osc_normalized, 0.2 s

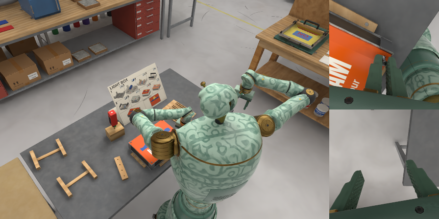R 320 -312 310, -1 1 -100, 72 69 0, 66. L 329 15 89, 0 0 -100, -72 -69 0, 8. Base. Camera -502 430 1305, 65 -22 -73, -26 -96 5

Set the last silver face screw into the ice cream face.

[0.000, 0.000, 0.000, 0.000, 0.000, 0.000, -0.21, 0.000, 0.007, -0.028, 0.000, 0.000, 0.000, 1.00, 0.000, 0.000, 0.000]
